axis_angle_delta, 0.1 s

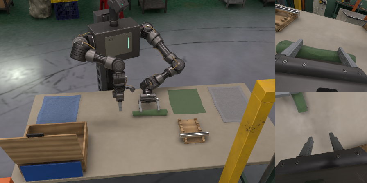R 593 -188 117, 17 -6 -98, 92 -34 18, 51. L 630 10 43, 90 -32 -31, -34 -94 -1, 109. Base. Camera 1762 -647 1259, -70 35 -63, 43 90 1

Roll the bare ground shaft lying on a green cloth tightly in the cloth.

right position: 0.0 0.0 0.0
left position: -1.4 0.0 -0.1; rotation: 1.00 -0.06 -0.03 0.4
base: 1.3 0.0 0.0
